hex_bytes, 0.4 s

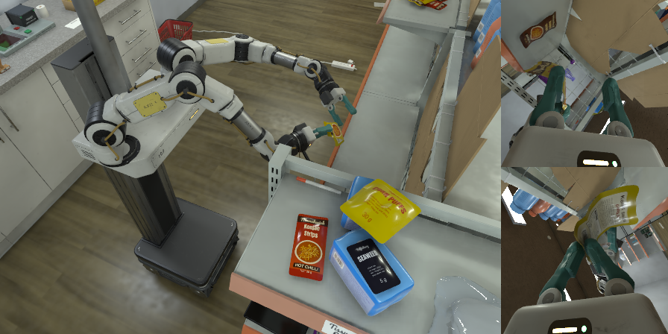R 212 758 767, 89 0 45, -17 93 33, 1. L 282 766 835, 43 34 -84, 51 -86 -8, 50. Camera 961, -3 77 64, 100 4 0

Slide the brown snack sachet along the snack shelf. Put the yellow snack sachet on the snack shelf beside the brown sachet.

800800800800800800FF47F574F7AE7C47C34894EF
